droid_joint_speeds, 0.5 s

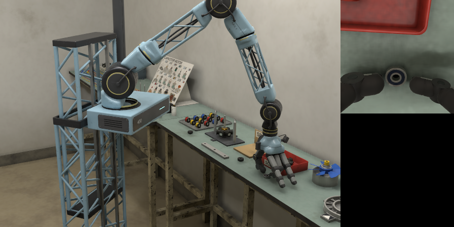R joints -23 48 -7 111 14 22 44, 643 180 16, 1 0 -100, 79 -62 1, 31, tips 0 -29 158, 30 123 158, 0 26 160, -30 125 157. Torso joints 562. Base. Camera 969 -1486 793, -40 87 -30, 91 42 -1

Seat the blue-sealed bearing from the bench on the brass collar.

[0.00, 0.02, 0.00, -0.01, 0.00, -0.01, 0.00, 0.85, 0.000, 0.011, -0.002, 0.000, 0.000, 0.000, 0.000, -0.010, 0.000, 0.000, 0.000, 0.000, 0.000, 0.000, 0.000, 0.000]
